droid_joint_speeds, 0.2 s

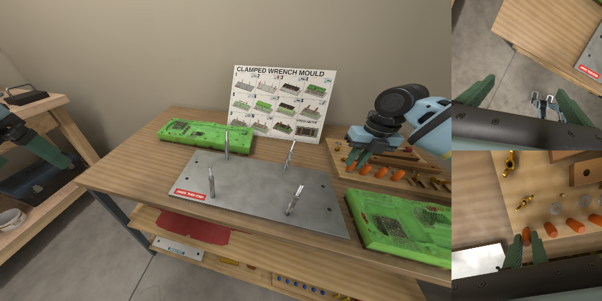R joints 119 56 -77 79 85 -99 37, 581 -421 61, 0 -1 -100, -23 -97 1, 16. L joints 129 72 -61 120 101 -112 50, 425 363 217, 21 1 -98, 1 -100 -1, 110. Torso joints 320. Base. Head 0 40. Camera 226 0 410, 76 0 -64, 0 -100 0

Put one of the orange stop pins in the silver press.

[0.22, -0.06, 0.11, -0.07, 0.05, -0.30, -0.01, 1.00, 0.00, 0.00, 0.00, 0.00, 0.00, 0.00, 0.00, 0.00, 0.000, 0.000, 0.000, 0.00, 0.00, 0.00]
